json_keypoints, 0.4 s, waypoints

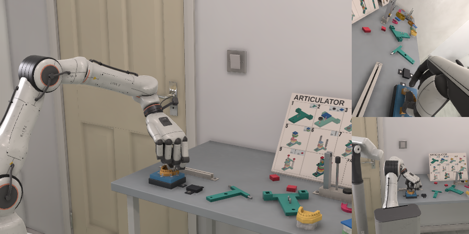R 560 -298 51, -2 -2 -100, -47 -88 3, 6, tips 24 46 155, 26 84 157, 9 63 94, -14 59 82, -31 58 74. Base. Camera -1021 -1175 692, 85 47 -25, 48 -88 -2
{"arm": {"points": [562.4, -295.1, 170.9, 566.1, -286.1, 50.6, 553.9, -309.1, 51.3], "thumb": [24.0, 46.0, 154.6], "index": [25.5, 84.1, 156.7], "middle": [9.5, 62.6, 94.4], "ring": [-13.8, 59.3, 82.0], "little": [-31.1, 58.0, 74.4]}, "base": [0.0, 0.0, 0.000]}

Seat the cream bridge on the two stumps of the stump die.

{"arm": {"points": [557.1, -296.0, 209.2, 559.5, -284.4, 88.9, 550.2, -311.3, 89.5], "thumb": [24.0, 45.3, 154.6], "index": [24.6, 87.5, 156.8], "middle": [8.8, 62.8, 102.0], "ring": [-13.8, 57.4, 91.4], "little": [-30.7, 56.4, 81.3]}}
